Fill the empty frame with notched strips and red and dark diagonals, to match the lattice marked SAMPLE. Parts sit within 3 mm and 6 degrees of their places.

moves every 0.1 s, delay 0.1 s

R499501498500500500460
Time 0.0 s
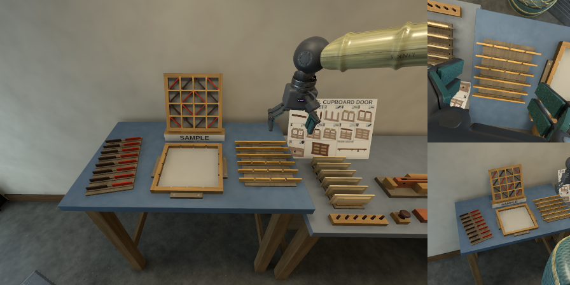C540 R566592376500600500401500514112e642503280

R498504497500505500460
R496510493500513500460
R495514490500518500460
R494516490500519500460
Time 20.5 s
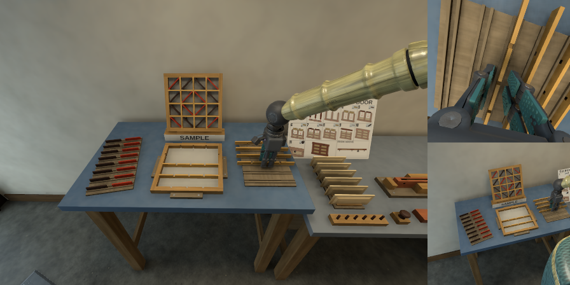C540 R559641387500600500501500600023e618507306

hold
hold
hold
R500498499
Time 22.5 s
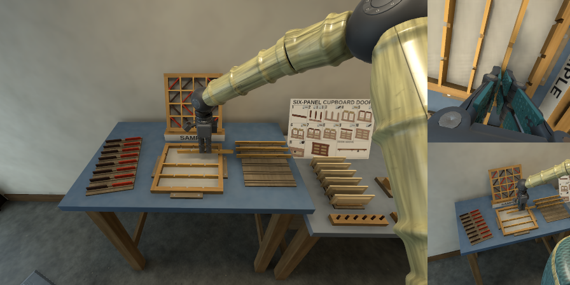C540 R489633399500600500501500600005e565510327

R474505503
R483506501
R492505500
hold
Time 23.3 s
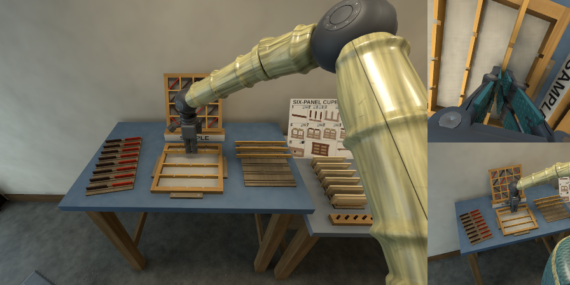C540 R479636401500600500501500600005e559513329

R501503499
R500502499e495522511
Re494521511
R498501499
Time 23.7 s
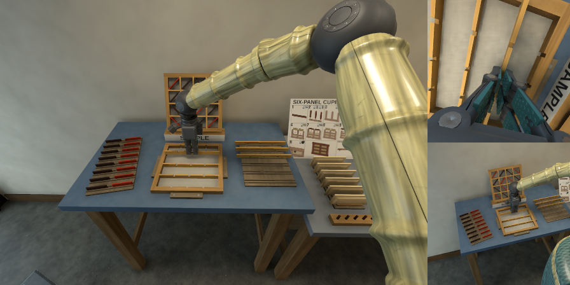C540 R479637401500600500502500600005e558513329

hold
R499503499
R499503498
R499504498
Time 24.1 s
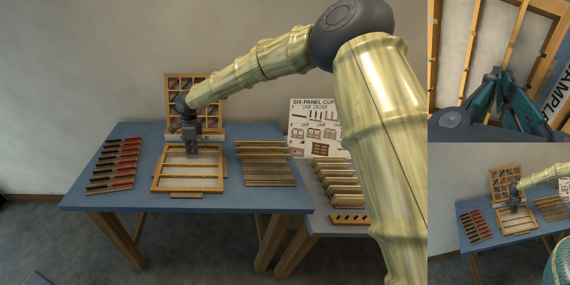C540 R479638401500600500502500600005e557513329

R499505499
R500506499
R500506499
R499506499
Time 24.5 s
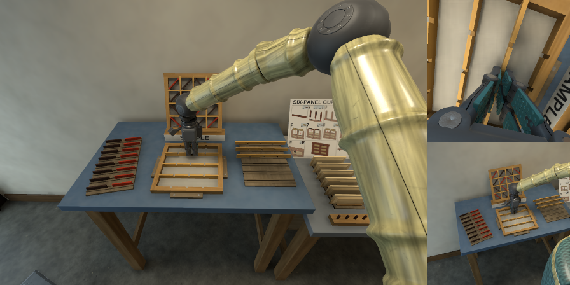C540 R479640401500600500502500600005e557515330

R499504499
hold
hold
R500500498500500500510
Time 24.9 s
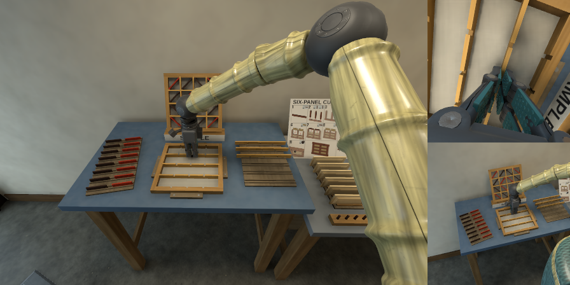C540 R479641401500600500502500600005e557516330

R499500499500500500508
R499500499
hold
R500498499501500500512
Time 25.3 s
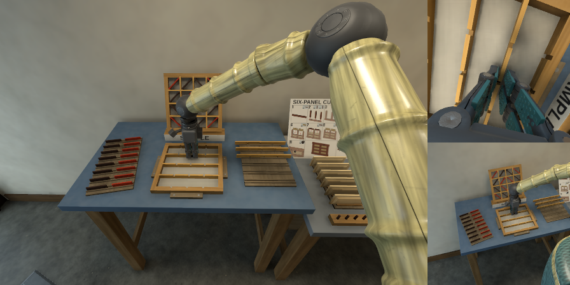C540 R479642401500600500502500600014e557516330

R501489499
R505481499
R521480498
R537484498
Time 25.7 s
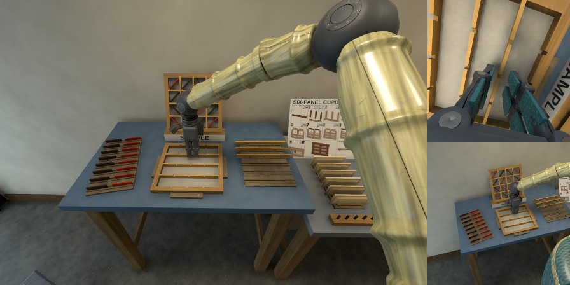C540 R484635401500600500502500600026e562511328

R549490499e534511503
R553496498
R553499498
R553500498
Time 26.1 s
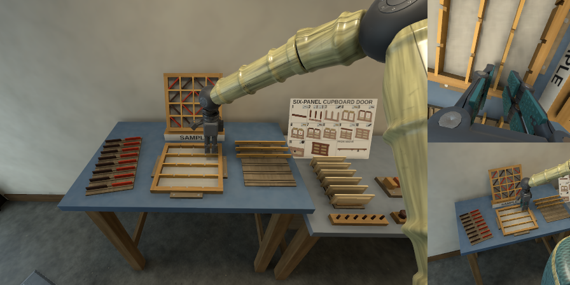C540 R506632400499600501502499600026e580507323

R555500498e535518503
R555500498e532518502
R553500498500500499500
R553500498
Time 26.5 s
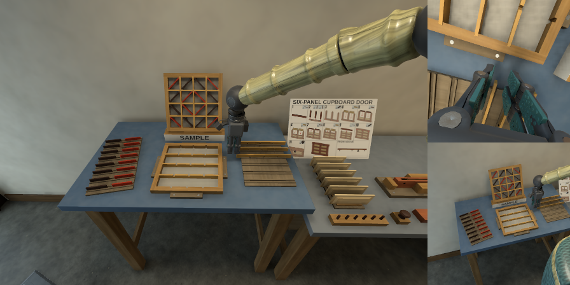C540 R527632399499600500502500600026e592506318

R553500498
R550500498e527522502
R543500499e520521504
R534501499
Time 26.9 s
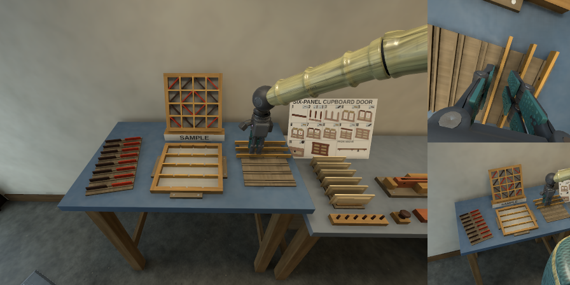C540 R551632399499600500502500600026e611507310

R526503498
R518503498
R508502499
hold
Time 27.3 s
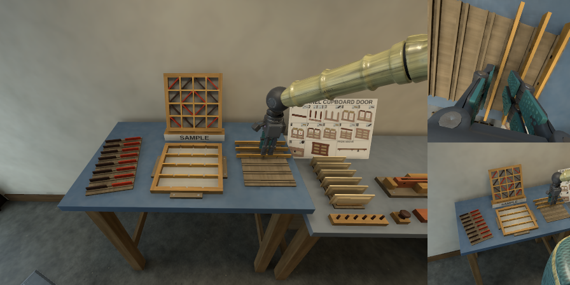C540 R560634398499600500502500600026e617508307

hold
hold
R497511499
R495521499
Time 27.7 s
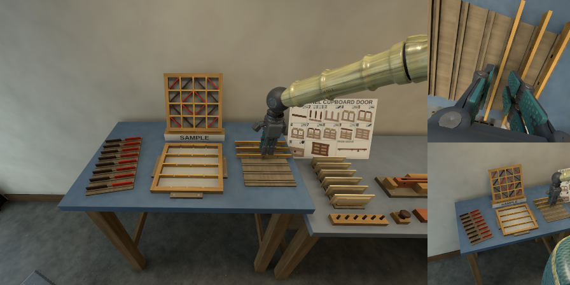C540 R560635399500600500502500600026e617509309

R495519499
R497509500
R499503499
hold
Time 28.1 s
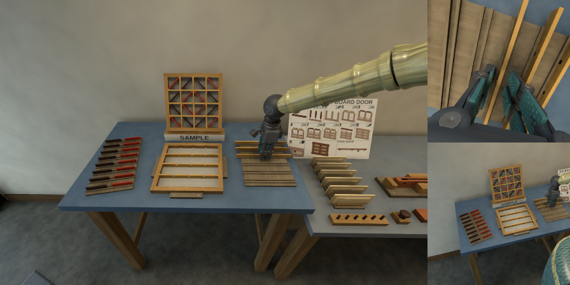C540 R559641399500600500502500600026e616512311

hold
R500500499500500500474
hold
hold
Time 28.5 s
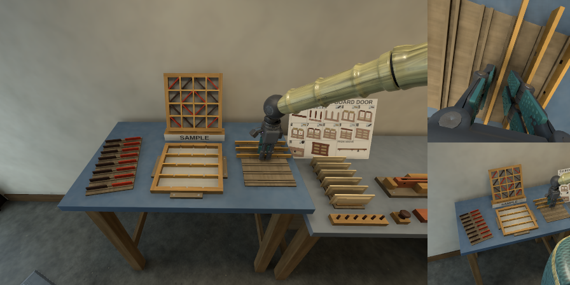C540 R559641398500600500502500600021e616512311

hold
hold
hold
R499498499
R499489499
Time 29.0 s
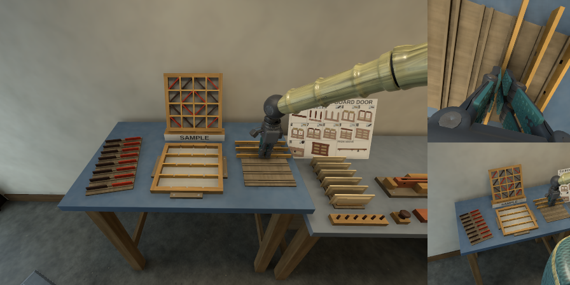C540 R559641398500600500502500600005e616512311

R496481498500501499500e490508511
R483481496500507499500e480504515
R468487494500514500500e470504520
R461493494500518500500
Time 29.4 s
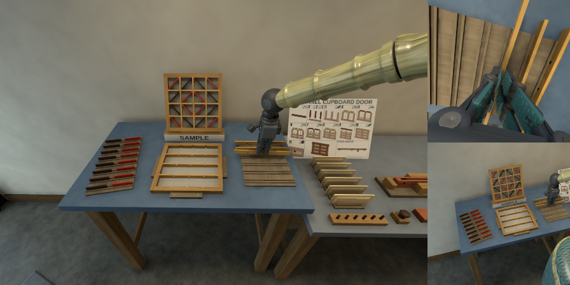C540 R552634397500600500513500599005e610505310

R461498493500518500500
R461499493500518500500
R461499493500518500500
R460500492500518500500e462511523
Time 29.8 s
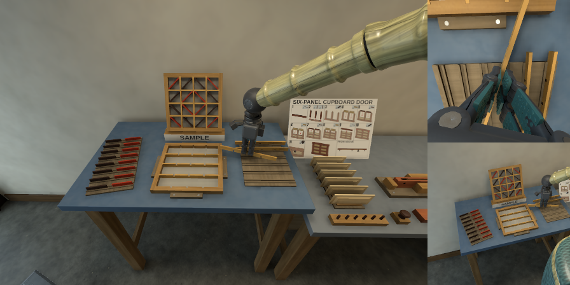C540 R537633395500600500537500593005e599501312

R460500492500518500500e461511522
R460500493500518500500e462512520
R461499493500518500500
R461500493500519501500
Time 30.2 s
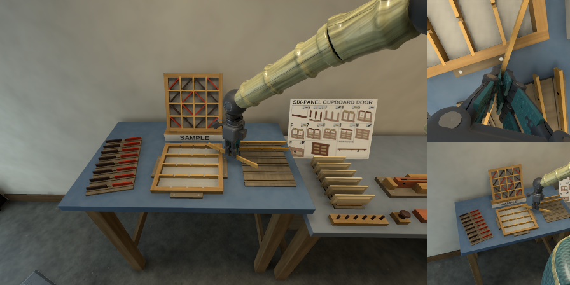C540 R520633392501600499561500579005e582497315

R461500493501518501500
R460500492501518500500
R460499492500518500500e475523520
R460499492500519500500e478525521
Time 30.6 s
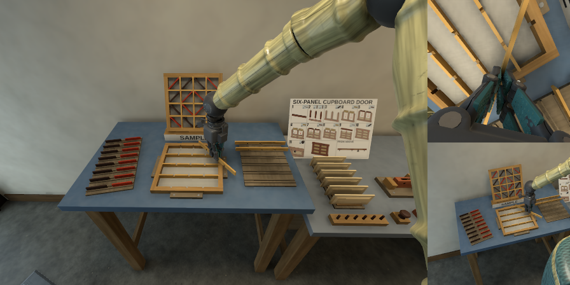C540 R501633389501600500583500556005e563494316

R462501493500518500500e479526521
R460500493500518501500e481527521
R461500492500518501500e484529521
R461500492500518500500e487532523
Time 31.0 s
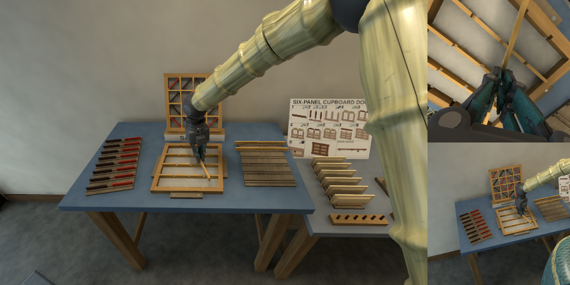C540 R484633387500600499595500531005e553496318

R462501493500518500500e489535525
R464502493500517500500e488534523
R467503493501515501500e490534522
R475505494501511501500e493533521
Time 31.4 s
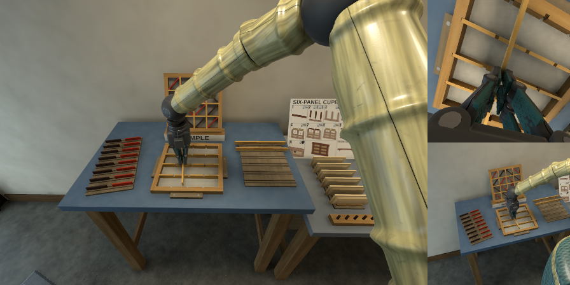C540 R468634384500600500600500505005e546502321

R485506497500507500500e498532521
R492505498500504500500e502530520
R497502498e503525516
Re503522514
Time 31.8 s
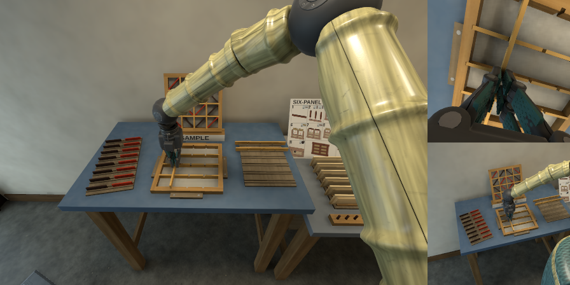C540 R464636384500600500600500498005e544505323

hold
R499500500
R499501504
R498501507
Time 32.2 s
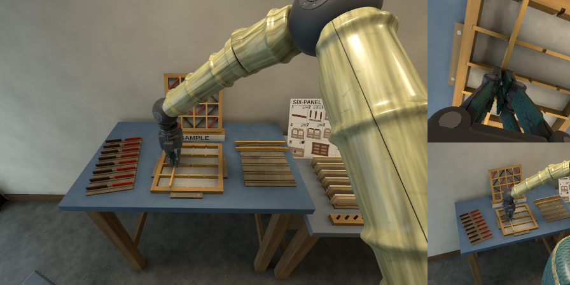C540 R464636385500600500600500498005e545505324

R498502505
R498503501
R499502498
R500501498
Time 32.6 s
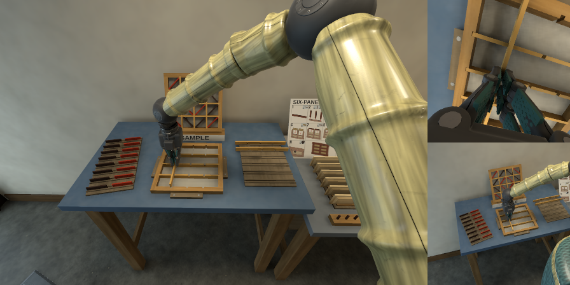C540 R464637386500600500600500498005e544507324

R500501499
R500502499
R499502499
R499502499
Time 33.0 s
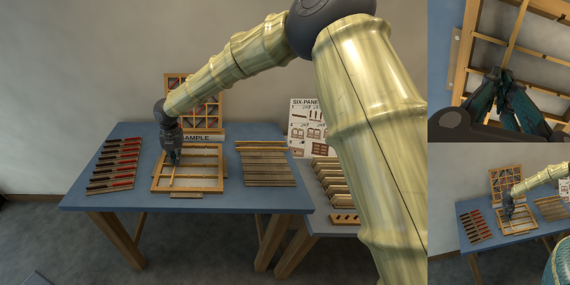C540 R464637386500600500600500498005e544507325

R498504499
R499506499
R499506499
R500504498
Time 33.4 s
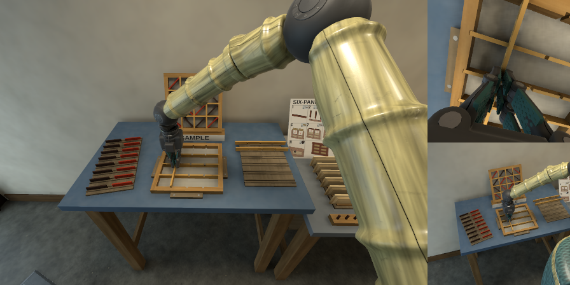C540 R464639386500600500600500498005e544508325

R500504498
R499506499
hold
hold
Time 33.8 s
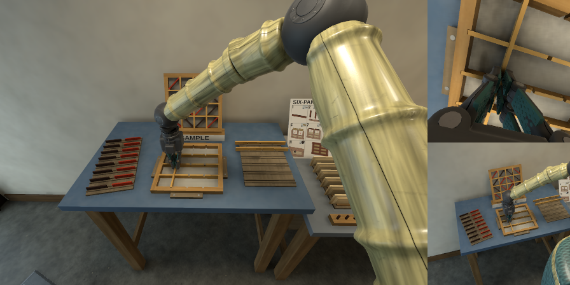C540 R464641386500600500600500498005e543509326

hold
hold
R499500499500500501510
R499500499500500500508
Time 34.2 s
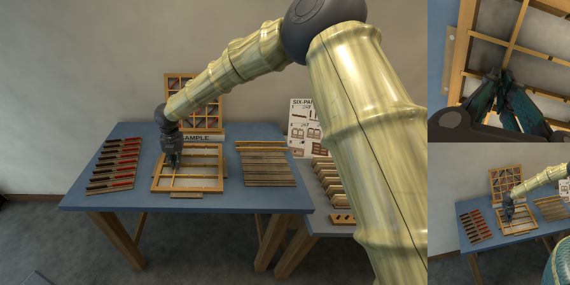C540 R464641386500600500600500498007e544509326

R500500499500500500500
hold
R500495499500500500512
R501485499500499500500
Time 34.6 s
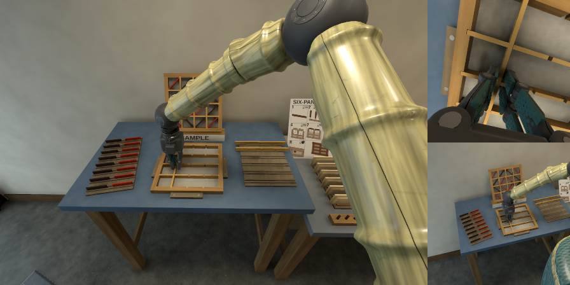C540 R464641386500600500600500498019e544509326

R509479501500495500500e514511508
R523481505501489500500
R534488508500484500500
R539494509500482500500
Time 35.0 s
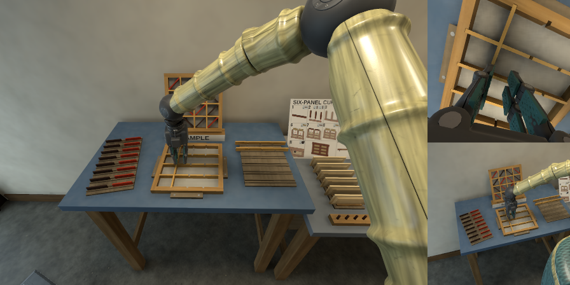C540 R471633388500600500600500510026e550505324

R540498509500482500500
R538499509500482500500
R538500508500482499500
R539501509500482499500e532528512
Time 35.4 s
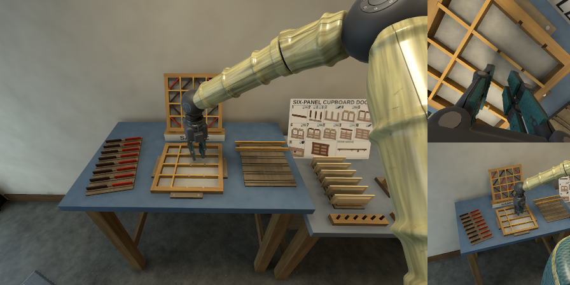C540 R491632393500600500591500540026e572509325

R538500509500482500500e531528511
R539499509501481500500
R539500509501482500500
R538501509500482499500
